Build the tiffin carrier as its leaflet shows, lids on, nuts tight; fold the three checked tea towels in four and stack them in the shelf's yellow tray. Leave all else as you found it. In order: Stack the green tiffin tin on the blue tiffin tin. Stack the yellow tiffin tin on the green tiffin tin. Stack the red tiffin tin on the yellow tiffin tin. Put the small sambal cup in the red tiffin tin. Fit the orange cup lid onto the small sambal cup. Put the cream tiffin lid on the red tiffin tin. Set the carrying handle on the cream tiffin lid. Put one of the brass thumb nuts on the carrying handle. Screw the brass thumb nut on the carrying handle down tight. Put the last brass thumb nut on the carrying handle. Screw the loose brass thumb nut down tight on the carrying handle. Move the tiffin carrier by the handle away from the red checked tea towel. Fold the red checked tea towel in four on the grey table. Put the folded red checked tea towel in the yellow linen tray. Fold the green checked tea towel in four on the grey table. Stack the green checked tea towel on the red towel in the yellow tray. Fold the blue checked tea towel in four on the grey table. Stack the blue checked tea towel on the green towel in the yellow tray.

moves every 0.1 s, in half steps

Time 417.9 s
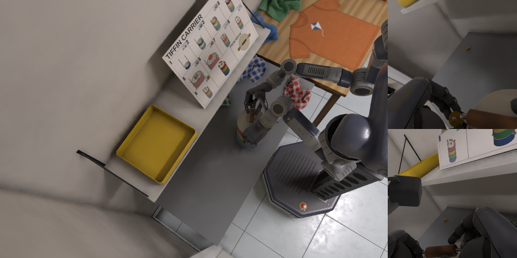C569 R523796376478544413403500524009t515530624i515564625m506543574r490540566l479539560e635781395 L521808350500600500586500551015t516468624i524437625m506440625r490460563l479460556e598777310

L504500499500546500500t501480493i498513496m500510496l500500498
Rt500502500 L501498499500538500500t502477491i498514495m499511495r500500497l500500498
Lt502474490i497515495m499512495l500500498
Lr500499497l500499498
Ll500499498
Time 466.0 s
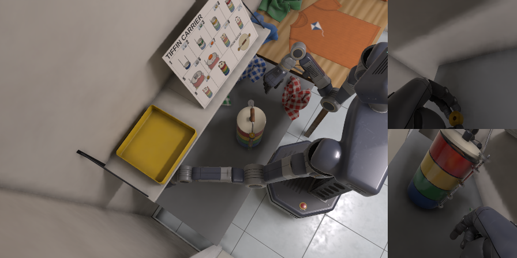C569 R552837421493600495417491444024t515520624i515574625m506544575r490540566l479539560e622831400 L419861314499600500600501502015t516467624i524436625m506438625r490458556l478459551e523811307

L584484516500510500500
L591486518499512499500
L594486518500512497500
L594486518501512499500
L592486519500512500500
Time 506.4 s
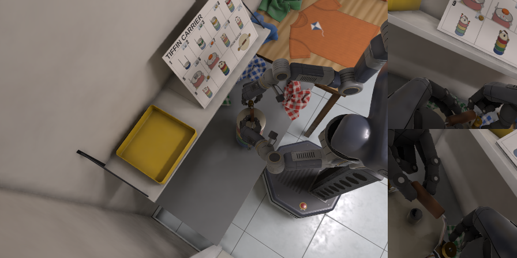C569 R523807391501600500403501474017t515525624i516569625m507543574r490540566l479539559e621780396 L522796366521547586597500476011t516466624i524439626m507440625r491459558l479459552e614770316

R501500499500426500500t499500501i499500501m500500501r500500501l500500501
R503500500500422500500t500503500i500497500l500501500e450488507
R503498500499438501500t500497501i500502501l500500501 Li498509496m499510495r500499499
R501496499499470501500t500499500i500501500
hold
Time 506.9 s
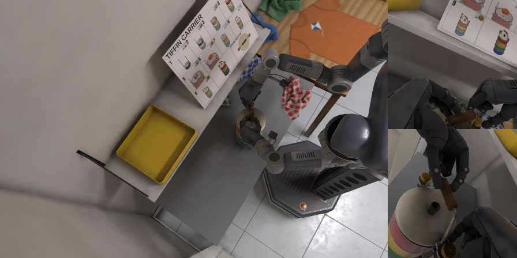C569 R523807391500600500427500431016t515525624i515569625m507543574r490540566l479539560e612777398 L522796366521547586597500476011t516466624i523439625m506441625r490458556l478458551e614770316

hold
Rt500505500i500495500
hold
Ri500495500
Rt500499500i500495500
Rt501505498i501494498m500500499r500500499l500500499
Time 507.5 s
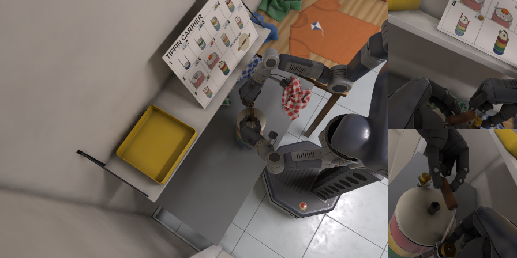C569 R523807391500600500427500432011t515528624i515564626m507543574r490540566l479539560e612777398 L522796366521547586597500476011t516466624i523439625m506441625r490458556l478458551e614770316

Rt501512497i502488496m500500497r500500497l501500497
Rt501515496i502487495
Rt500512497i501490497m500500497r500500497l501501497
Rm500500497r500500497l501500497
Ri502489497m500500497r500500497
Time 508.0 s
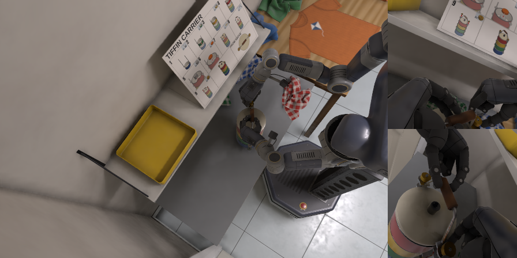C569 R523807391500600500427500432009t515529624i515563625m507543570r490540562l479539556e612777398 L522796366521547586597500476011t516466624i523439625m506441625r490458556l478458551e614770316

R503500497500512500500m500500497r500500497l500500498 Li499508498r500499499
R501500499500536500500t501512497m500500497r500500497l500500498
R501498499500554500500t501513496i502488496m500500497l500500498
R503498497500558500500t502514496i501487496m500500497r500501497l500501498
R501498499501558501500t504515496i502486496m500500497
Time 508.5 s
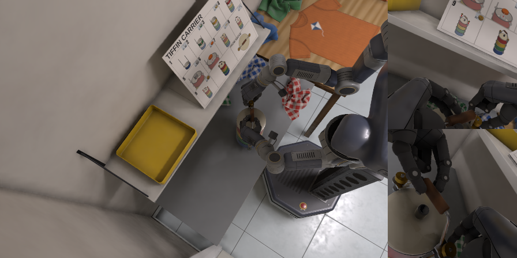C569 R523807391501600500406501466008t512530624i516562625m507543565r490540558l479540552e618779396 L522796366521547586597500476011t516466624i524439625m506441625r490457556l478458551e614770316

R501498499501558501500m500501498l500501499
R503498500500558500500t506516496r499501499l500501499
R503498500500558500500i501486495m500501499
R501500499500560500500t507516495r499502499l500501499
R501500499500560500500i501485495
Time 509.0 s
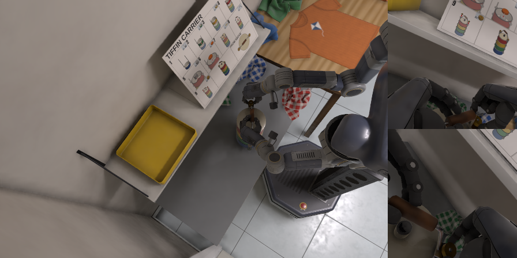C569 R523807391500600500402500520008t513530624i515562625m507545563r490542556l478541551e623780394 L522796366521547586597500476011t516466624i524439625m506441625r490457556l478458551e614770316

R501498499500558500500
R501498499500558500500
R501498499500560500500
R503498497500560500500
R501498499500546500500
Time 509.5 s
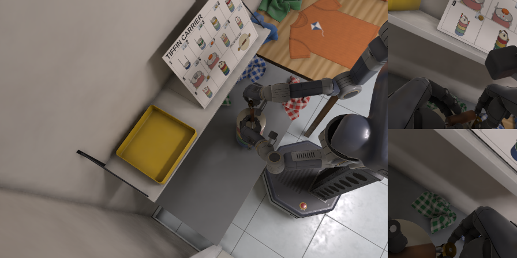C569 R523807391500600500427500568008t513530624i515562625m507545563r490543556l478542551e617779391 L522796366521547586597500476011t516466624i524439625m506441625r490457556l478458551e614770316

R501498499
hold
R501498499500500500500
hold
Rt503508498i501492498
Rt500501500i500500501
Rt500499500i500502500
Rt501497500i500503500
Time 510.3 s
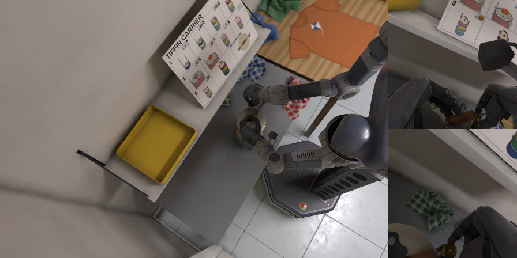C569 R523807391500600500430500571010t513529624i515564626m507545563r490543556l478542551e615778390 L522796366521547586597500476011t516466624i524439625m506441625r490457556l478458551e614770316

R503500500t501496500i500503499
Ri500503500
Ri500503500m500499503r500499502l500499502
Rt501499500m500499507r500499504l500499503
R503500500500492500500m499499508r501497505l501497504
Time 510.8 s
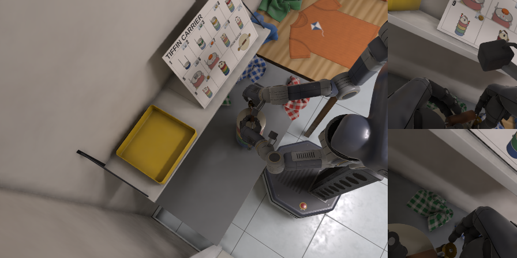C569 R523807391500600500430500572016t514525624i515568626m507544566r490542558l478541552e615778390 L522796366521547586597500476011t516466624i524439625m506441625r490457556l478458551e614770316

R503500500500478500500m499500506r500499506l501499505
R503498500500458500500m500500502r500500504
R504498499500440500500m500500502r500500504l500500503
R503500500500430500500m500500502r500500502
R503500500499426501500r500500502l500500502
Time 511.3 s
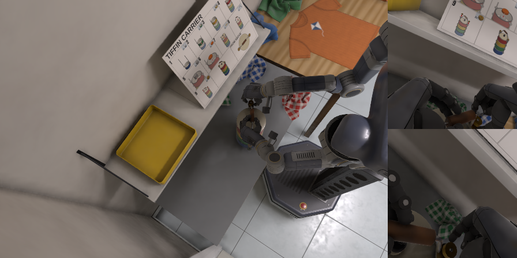C569 R523807391501600500406501535016t514525624i515569626m506543572r490540565l478539558e621780394 L522796366521547586597500476011t516466624i524439625m506441625r490457556l478458551e614770316

R503498500499426501500m500500502 Lt500482494m500511495
R503498500501426501500r500500501
R501500499501424501500
R501500499500424500500
R503498500500426500500l501500500
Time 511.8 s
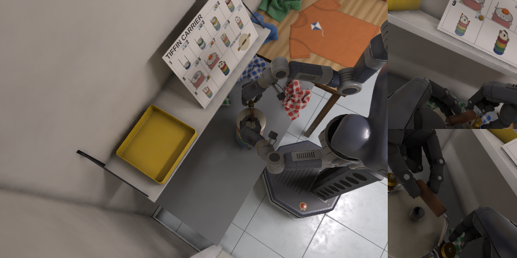C569 R523807391501600500406501466016t514525624i515569626m506543574r490540566l478539559e619779396 L522796366521547586597500476011t516466624i524440625m507441625r490457556l478458551e614770316

R503498500500426500500
R501498499499442501500
R501498499499472501500
hold
hold
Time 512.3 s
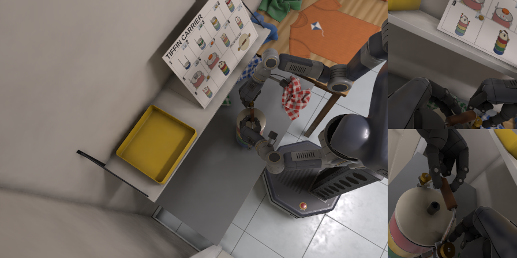C569 R523807391500600499427500432016t514525624i515569626m506543574r490540566l479539559e612777399 L522796366521547586597500476011t515466624i524440625m507441625r490457556l478458551e614770316

Rt501504501i500494500
hold
Rt501504500i500494500
Rt500506500i500496500
Rt500506498i500495498
